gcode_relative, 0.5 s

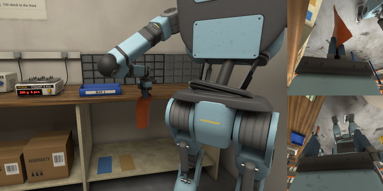R 502 97 1494, 0 0 -100, 0 -100 0, 94. L 122 507 877, 0 0 -100, -36 -93 0, 3. Camera -863 -145 1162, 81 54 -23, 56 -83 0

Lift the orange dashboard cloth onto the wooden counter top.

T2 G91 G1 X17.2 Y-2.1 Z17.8 A0.0 B0.0 C-2.1 S0.6
